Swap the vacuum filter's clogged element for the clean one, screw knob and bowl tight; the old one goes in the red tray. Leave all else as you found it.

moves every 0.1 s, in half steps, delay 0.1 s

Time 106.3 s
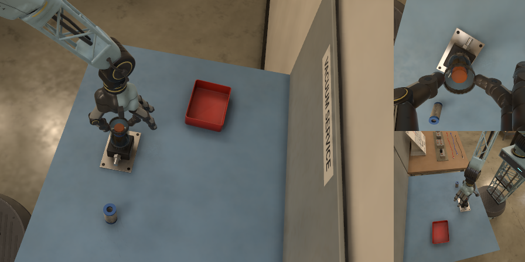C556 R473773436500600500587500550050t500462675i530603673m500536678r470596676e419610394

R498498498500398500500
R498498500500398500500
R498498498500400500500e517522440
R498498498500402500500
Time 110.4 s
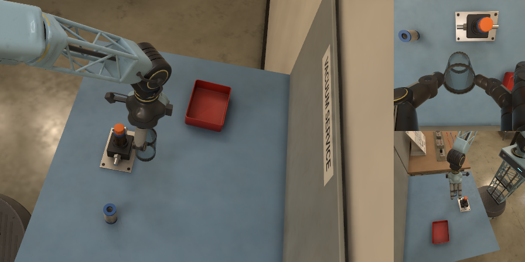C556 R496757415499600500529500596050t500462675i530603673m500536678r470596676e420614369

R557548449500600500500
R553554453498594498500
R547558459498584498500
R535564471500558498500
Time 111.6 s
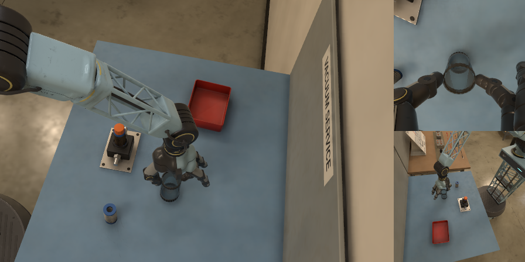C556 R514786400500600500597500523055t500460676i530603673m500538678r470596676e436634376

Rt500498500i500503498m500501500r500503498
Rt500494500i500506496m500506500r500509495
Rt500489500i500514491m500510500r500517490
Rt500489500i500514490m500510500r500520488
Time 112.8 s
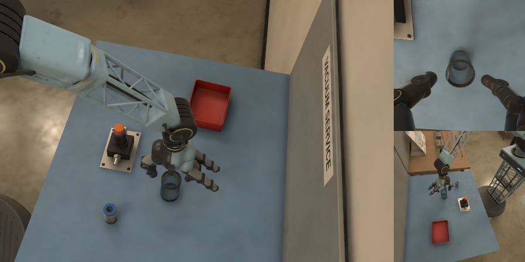C556 R513779400501600500598500483077t500449676i530623658m500549678r470624657e432628382

R461474533500592502500t500503500i500502498m500497500e472464561
R457478539500592500500t500507500m500494500e470464563
R453482543500592500500t500510500m500490500e468466569
R447486547500592502500t500511500m500489500e466470573
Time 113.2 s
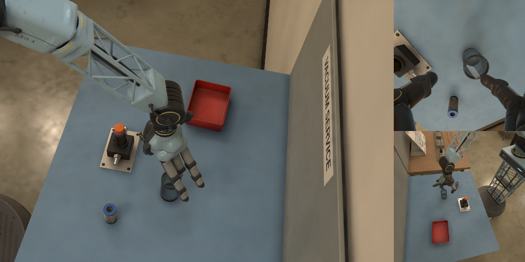C556 R505773407501600501562500422073t500451676i530622660m500547678r470624657e426619396

R447488547500592502500t500512500m500488500e464474573
R447486547498592502500t500503500m500496499e462474573
R445488549498592502500t500512497i500501499m500481495r500496504e460476575
R445490549500592500500t500502500i500503497m500498500r500501500
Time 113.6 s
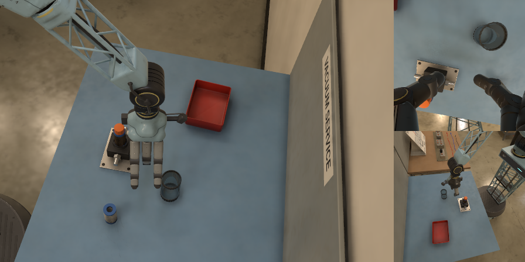C556 R492769419500600500487500401049t500462676i530621660m500535678r470624657e416611416

R445490547500592500500t500502500m500499500
R447488547500592502500t500512498i500501499m500485497r500499501
R447490547500592502500t500500501i500504496m500502501r500501499
R451494543498586502500t500505499i500503497m500495499r500499500
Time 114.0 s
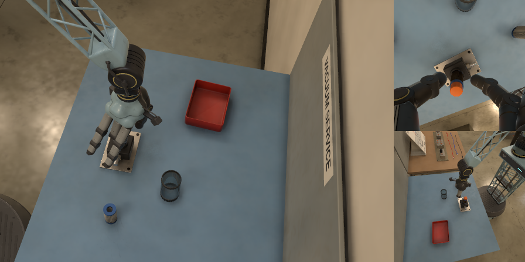C556 R480767429501600501425501434029t500470674i530620661m500522676r470623658e405607431

R463496531498568502500t500495501i500505496m500510502r500502498
R477498521500546500500i500503497r500503497
R490500508500522500500i500505496m500506502r500503497
R496500502t500498501i500505496m500503501r500505496
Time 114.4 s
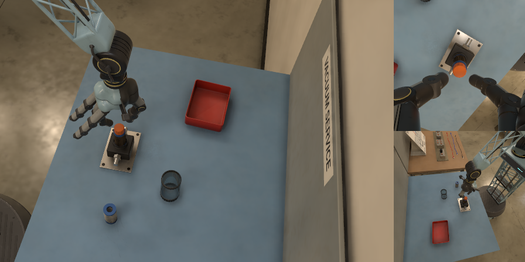C556 R473766436501600500404501474039t500468675i530620661m500530677r470621660e399607439

hold
Ri500503497
R500502498r500503497
R500514500
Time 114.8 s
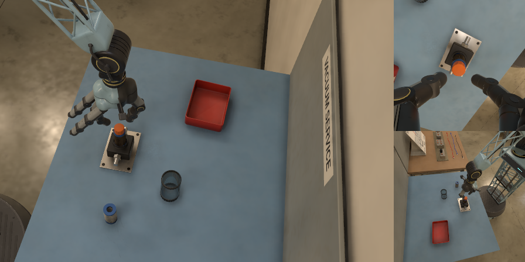C556 R473766436500600500403500474042t500466676i530625657m500531678r470623658e400607439

R500528500
R502542500r500503497
R502544500t500502500m500498500r500502498
R500534500t500506500m500494500
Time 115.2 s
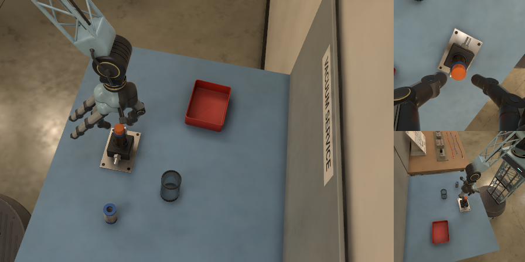C556 R473772436500600500403500474042t500466676i530625657m500531678r470622659e403610440

R500520500t500509500m500491500
R500508500t500504500m500499500r500503497
Rt500509498i500497503m500486496r500502498
Rt500520492i500493506m500470487r500499501
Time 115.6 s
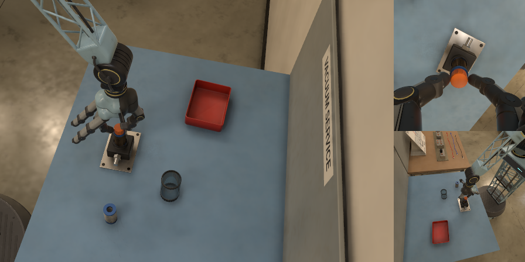C556 R473777436500600500403500474030t500473676i530625657m500525678r470621660e406614441

Rt500530486i500493506m500456476r500495504
R500500500500492500500t500531485i500492506m500456475r500493505
R500498500500464500500t500531486i500492506r500492506
R500498500500432500500i500492506r500492506e513488458
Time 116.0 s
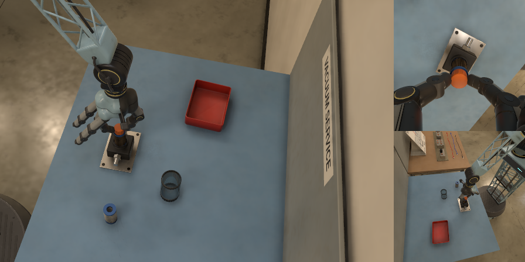C556 R473777436500600500405500468023t500476675i530616664m500521677r470614665e407613439

R498498500500408500500i500492505m500456475r500492505
R498496500500394500500i500492505r500495503
R498496500500390500500i500492505
R498498500502390500500i500492505r500495502
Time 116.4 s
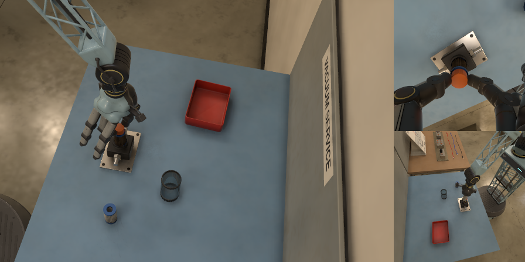C556 R473777436500600499450499414022t500476675i530607670m500522677r470606671e410611429

R498498500502390500500
R498496500500390500500i500496502r500494503
R498496500500388500500r500493503e518498438
R498496500500386502500
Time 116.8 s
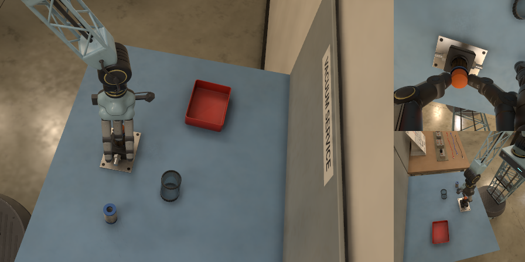C556 R473777436501600499531499405022t500476675i530599675m500522677r470601674e414610417

R498496498502386502500i500498501m500455475r500495502
R498496498502388500500
R498496498502390500500
R498496498500392500500
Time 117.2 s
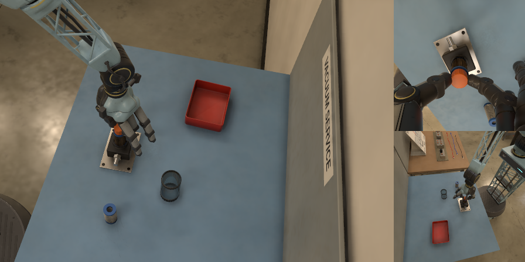C556 R473777436500600500588500453022t500476675i530598675m500522677r470595676e417611408

R498496500500392500500e518510438
R498496498500394502500
R498496498500396502500
R498496498500398500500
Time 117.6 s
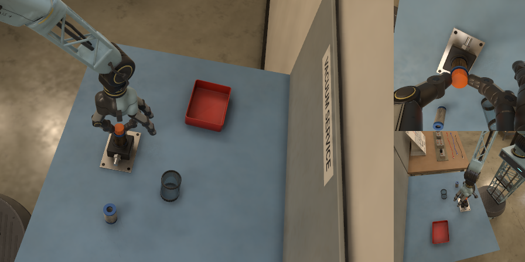C556 R473777436500600500591500542022t500476675i530598676m500522677r470595676e421614393

R498496498500400500500
R498496498500402502500
R498496498500404502500e515524440
R498496498500404500500
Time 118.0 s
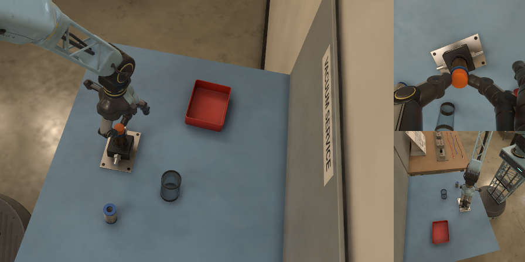C556 R473777436500600500545500590022t500476675i530597676m500522677r470595676e424616385

R498496498500404500500
R498496500500406500500
R498496498500406500500
R498496498498408500500e513530452
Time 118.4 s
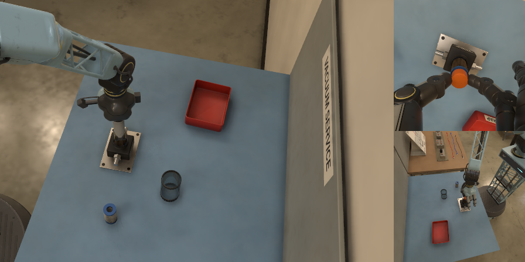C556 R473777436500600500465500594022t500476675i530597676m500522677r470595676e427623371

R498496498498410500500
R498496498500410500500
R498496498500412500500
R498496498500414500500
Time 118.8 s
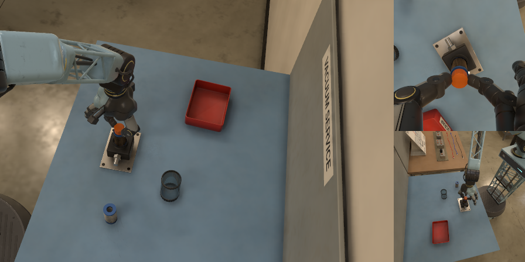C556 R473777436500600500417500556022t500476675i530597676m500522677r470595676e430628363

R498496498500414500500e509528464
R498496498498414500500
R498496498498414498500e507528470
R498496498500416498500t500526489i500499500m500461480
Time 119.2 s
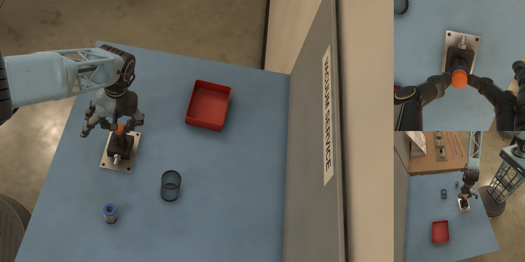C556 R473777436500600500401500485022t500476675i530597676m500522677r470595676e432637354

R498496498500422500500t500511496m500482493
R498496498500430500500t500500499i500501500m500500501
R498496498500456500500t500500499i500501500m500501500
R498496498500484500500t500500499
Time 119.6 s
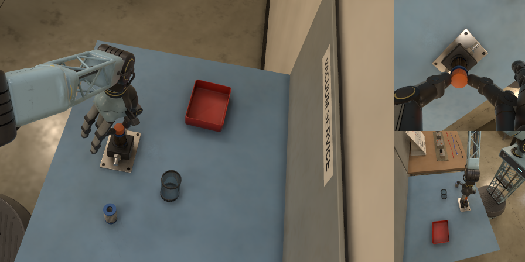C556 R473777435500600500424500435026t500473675i530598676m500523678r470595676e433641350

Rm500501499
Rt500500499m500502500
R498500500500502500500t500498500m500504500
R500500500500526500500m500503500e498496502
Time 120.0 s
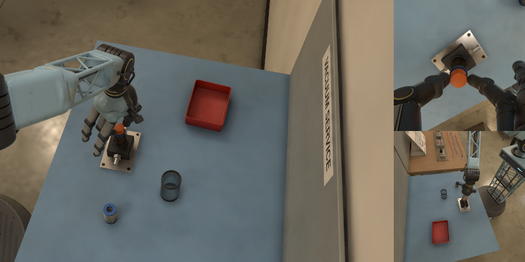C556 R473777435500600500426500432028t500472675i530598676m500524677r470595676e433641350

R500500500500558500500t500499500
R500500500500578500500
R498500502500584500500i500512493m500501500r500513493e493472526
R500498502500584500500t500499501i500519488m500502501r500520489
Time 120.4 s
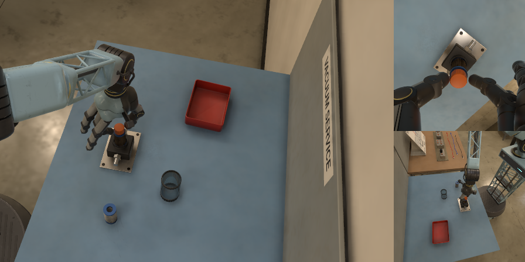C556 R473777435500600500404500472033t500471675i530598676m500527677r470595676e432636355

R500500498500586500500i500520487
R500498500500586500500t500499501i500514490r500514490e493472530
R500500502500586500500t500499500i500509492r500512491
R502500500500588500500i500505495
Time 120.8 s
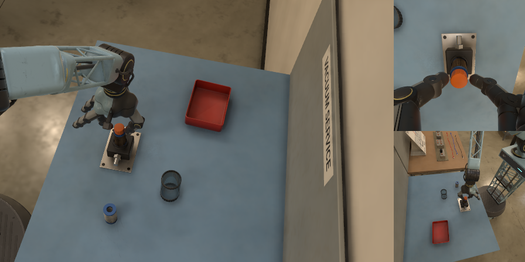C556 R473777435500600500407500536036t500469676i530620661m500528678r470616663e430630362

R500500500500588500500i500504496r500506495
R498498500500588500500i500503497
R498498500500590500500i500503497e489476536
R500498500500592500500
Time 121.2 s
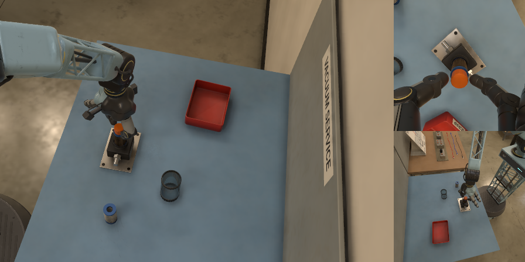C556 R473777435500600500451500587036t500469676i530619662m500528678r470624657e428623371

R500500500500592500500i500503497
R500500500500594500500i500503497
R500500500500594500500
R500498500500594500500i500505496
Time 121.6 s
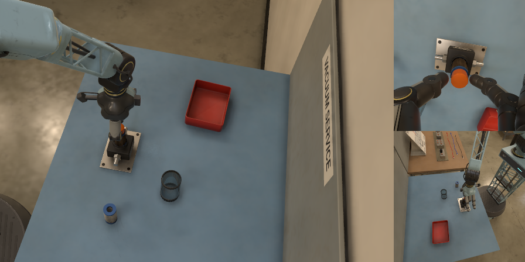C556 R473777436500600500520500598036t500469676i530616664m500528678r470625657e425618381

R500498500500596500500i500506495
R500500500500598500500i500505496e487484544
R500500500500602500500i500505496
R500500498500604500500i500505496
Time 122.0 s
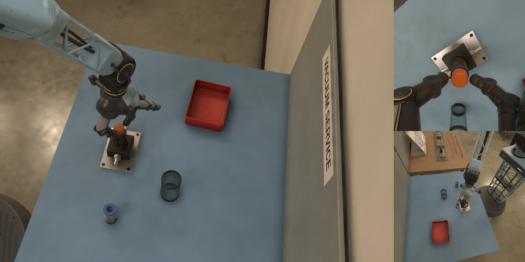C556 R473777436500600500581500558036t500469676i530619662m500528678r470625657e422614392

R498500502500604500500i500505496
R498500502500606500500
R500498500500608500500
R500498500500608500500i500502498e485492550
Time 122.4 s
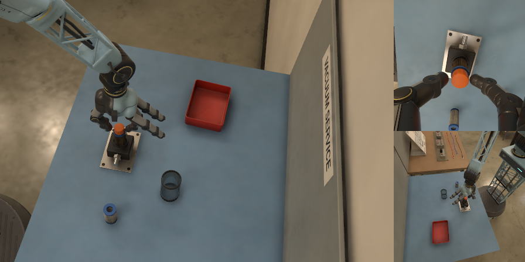C556 R473777436500600500600500491036t500469676i530623658m500528678r470625657e419612401

R500500500500608500500
R500500500500608500500
R500500500498608500500
R500500500498608500500
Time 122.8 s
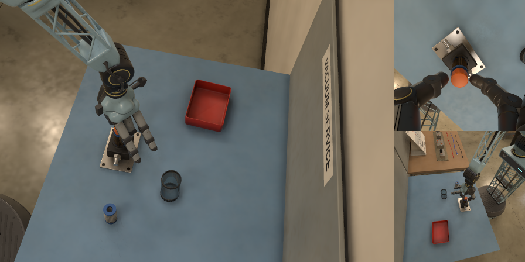C556 R473777436500600500551501414036t500469676i530623659m500528678r470625657e414610415

R500500500500608500500e483500550
R500500500500608500500
R500500500498608500500e483504554
R500500500498608500500
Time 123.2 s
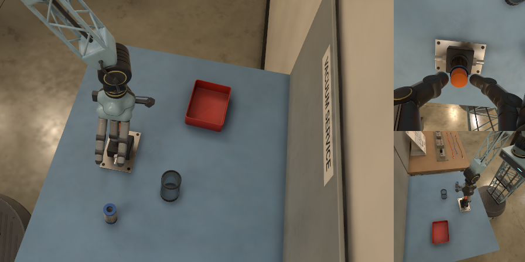C556 R473777436500600501480501402036t500469676i530623659m500528678r470625657e412610423

R500500500498608500500
R500500498498606500500t500501500i500502498m500499500
R500500500498592500500t500505500m500495500
R500502500500572500500
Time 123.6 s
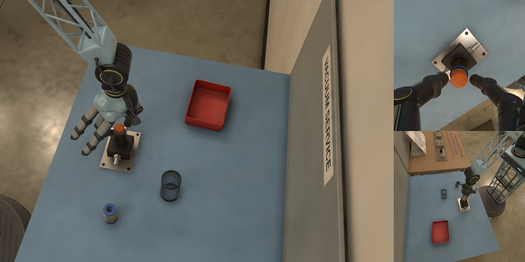C556 R473777436500600500414500448036t500469676i530623659m500528678r470625657e407612436

R500500500500542500500t500505500m500495500
Rt500505500m500495500
Rt500502500i500502498m500496499
Rt500507498i500499500m500488496r500495504
